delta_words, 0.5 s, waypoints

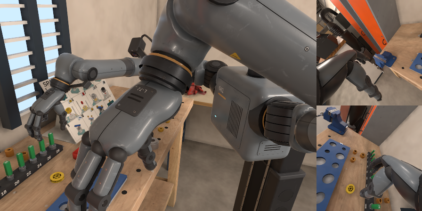R -328 394 650, 0 100 -1, -63 -1 -78, 66, tips 17 6 124, 27 88 125, 6 88 125, -13 40 67. L -41 216 233, 0 100 0, 65 0 76, 96, tips 17 13 122, 29 -106 123, 6 -107 125, -18 -107 121. Base. Camera 588, 2 41 91, 100 -5 0

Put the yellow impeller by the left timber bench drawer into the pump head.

R left 5 down 160 near 1 tipaway 0 open 1t500501500i500499500m500499500r500500500 L right 0 B500500500
